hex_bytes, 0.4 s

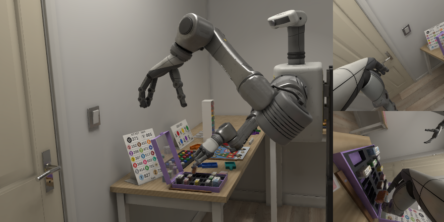R 104 542 1726, -70 71 8, -32 -21 -92, 18, tips 15 27 134, 16 73 135, 7 49 68, -11 47 60. L -13 154 1127, 0 100 0, 93 0 -38, 104, tips 9 10 133, 25 -112 135, 7 -113 135, -11 -113 131. Base. Camera 609, -1 16 99, 100 6 0

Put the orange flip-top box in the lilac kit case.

84D7E1853800800800FA8800800800800800800800800800800800800800800800800800800000800800800800800800800800800800800800800800800
